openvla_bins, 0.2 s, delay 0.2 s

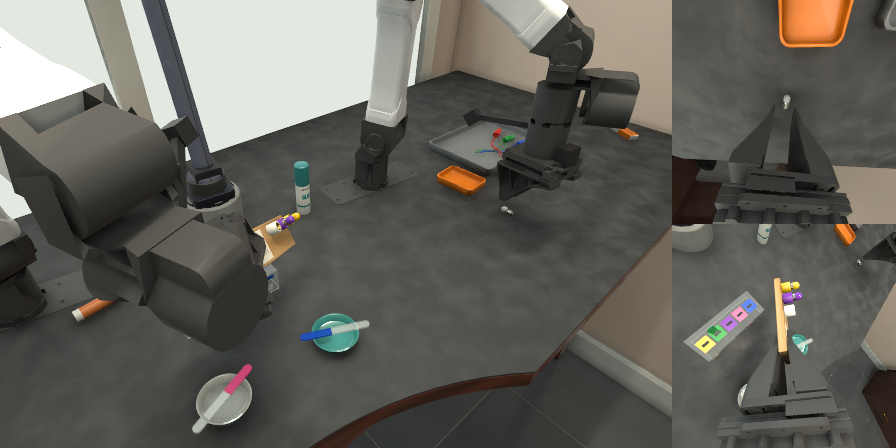R -90 22 469, 37 20 91, 87 -41 -27, 8. L 299 -55 731, 4 83 55, 85 -31 42, 24. Camera 447, 0 -79 -61

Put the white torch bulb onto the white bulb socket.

128 128 128 128 128 128 0 128 128 128 128 128 128 81
